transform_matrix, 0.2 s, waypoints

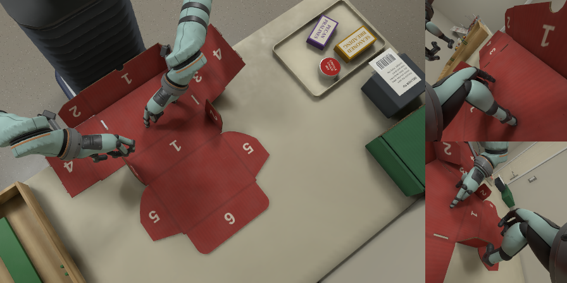R 564 -134 118, 25 7 -96, 41 90 17, 28, tips 13 11 91, 13 68 91, 5 37 62. L 494 12 11, 1 -1 -100, -17 99 -1, 59, tips 13 11 103, 13 -86 104, 5 -37 62. Base. Camera 863 -96 966, -23 17 -96, 59 81 1
right matrix: -0.878 0.408 0.252 0.564 0.438 0.896 0.074 -0.134 -0.196 0.175 -0.965 0.118; gripper: 0.028; thumb: 0.013 0.011 0.091; index: 0.013 0.068 0.091; middle: 0.005 0.037 0.062
left matrix: -0.986 -0.167 0.006 0.494 -0.167 0.986 -0.013 0.012 -0.004 -0.014 -1.000 0.011; gripper: 0.059; thumb: 0.013 0.011 0.103; index: 0.013 -0.086 0.104; middle: 0.005 -0.037 0.062
base: 0.000 0.000 0.000

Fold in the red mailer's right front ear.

right matrix: -0.880 0.407 0.246 0.565 0.435 0.898 0.072 -0.135 -0.192 0.170 -0.967 0.117; middle: 0.005 0.037 0.063
left matrix: -0.987 -0.163 0.001 0.494 -0.163 0.987 0.000 0.014 -0.001 -0.001 -1.000 0.001; gripper: 0.044; thumb: 0.010 0.000 0.105; index: 0.015 -0.074 0.107
